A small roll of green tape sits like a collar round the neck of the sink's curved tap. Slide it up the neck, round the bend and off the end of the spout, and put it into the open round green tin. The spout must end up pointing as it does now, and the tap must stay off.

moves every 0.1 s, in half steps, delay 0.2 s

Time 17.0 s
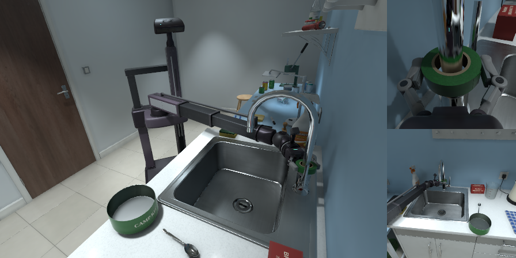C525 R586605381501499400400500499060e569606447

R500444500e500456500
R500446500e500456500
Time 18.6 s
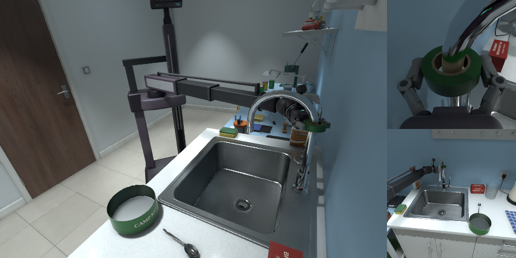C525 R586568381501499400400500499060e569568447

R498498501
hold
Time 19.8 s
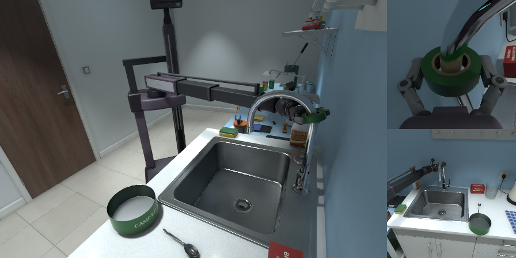C525 R584560382498481402405531496060e569569448

R486470508480500467500
R482472510481500467500
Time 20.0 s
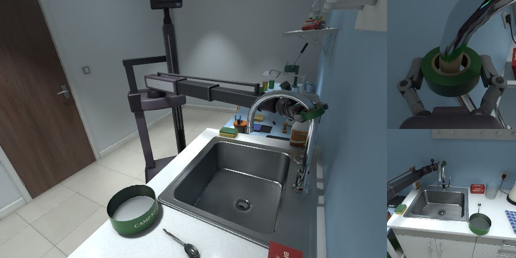C525 R583556383495475403410543493060e569569448

R481472510481500467500
R479474511481500467500
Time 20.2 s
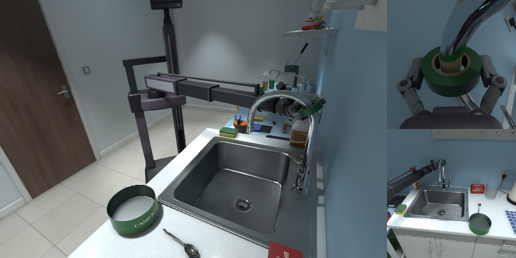C525 R581553383492468406416553489060e569569447

R480478513481500467500
R478480514481502465500
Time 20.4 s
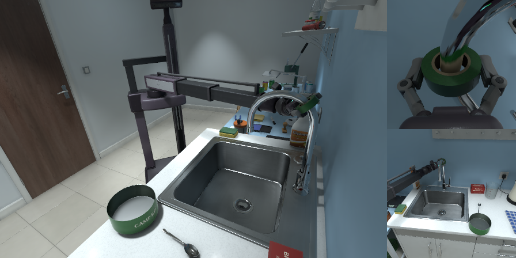C525 R579551385488463408423562485060e569569448

R476482515481502465500
R475484513480500467500
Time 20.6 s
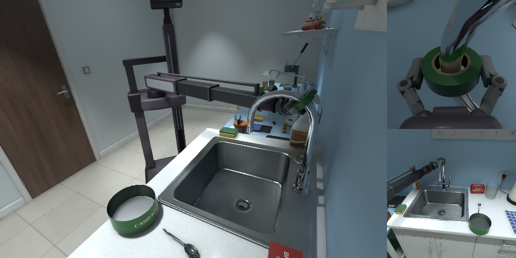C525 R577548386483459411432571480060e569569448

R473486514480500467500
R471488514481500467500
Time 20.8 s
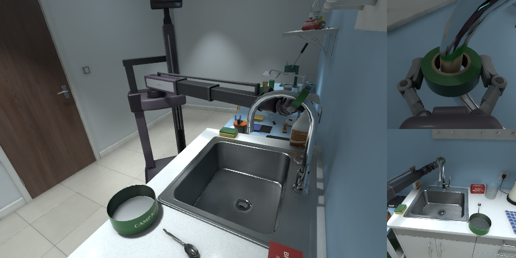C525 R574547388477455414441577475060e569569448

R472490516481500467500
R472492516481500467500
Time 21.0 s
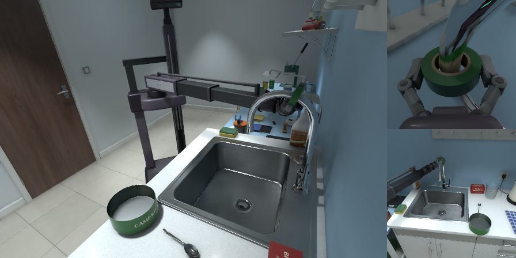C525 R571545389471451417451582469060e569569447

R472494516481500467500
R472498516481500467500
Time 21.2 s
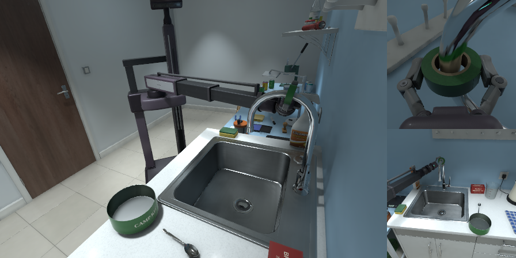C525 R568544391465450421462585463060e569569447

R472500516481500467500
R472502516481500465500
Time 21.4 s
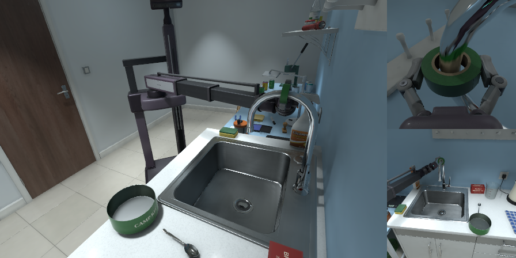C525 R565544393459449424473586457060e569569448

R471504514481502467500
R471508514481502467500
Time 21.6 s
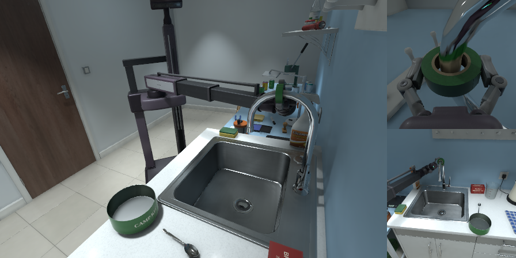C525 R562544395453449428484585451060e569569448

R472510516483500466500
R474512515481500467500
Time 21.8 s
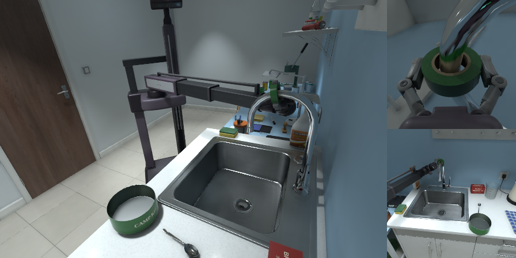C525 R559545396446451432494583444060e569569447

R474514515481500465500
R475518513481500465500
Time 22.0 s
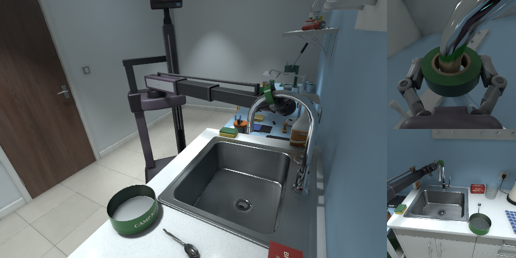C525 R556546398440454435505579439060e569569448

R477518512481500467500
R477520512481500467500
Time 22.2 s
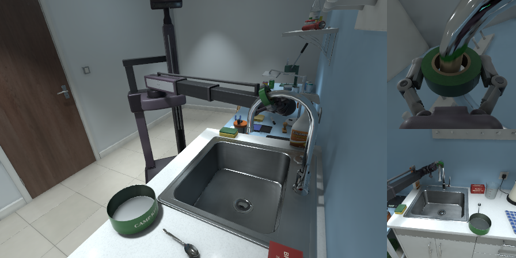C525 R553548399434457438515573433060e569569448

R479524511481500467500
R481526510481500467500
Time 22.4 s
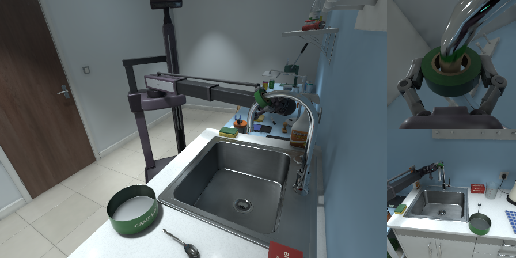C525 R551550401429461441524566428060e569568448

R483526512481500467500
R484528509481500467500
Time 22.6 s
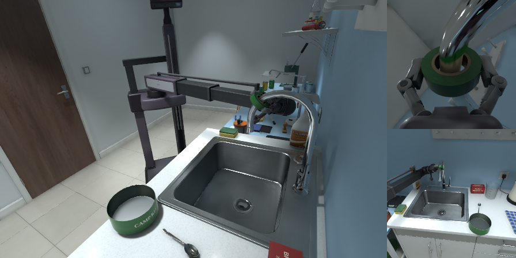C525 R549552402425467444532557424060e569569448

R486530508481500467500
R488530507481500467500
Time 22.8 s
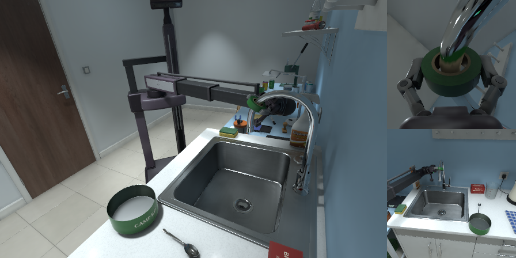C525 R547555403421472446538547420060e569569448

R490530507481500467500
R491532504481500467500
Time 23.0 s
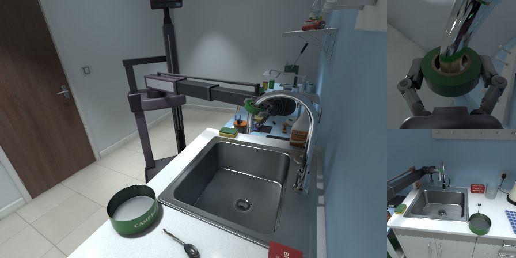C525 R545558404418479447544536418060e569569448

R493532503481500467500
R494532502482500468500
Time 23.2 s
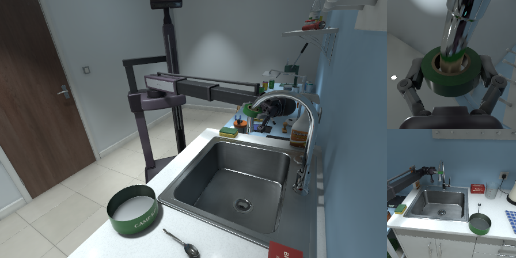C525 R544561405416486448548524415060e569569448

R497526503485500474500
R498520501490500481500
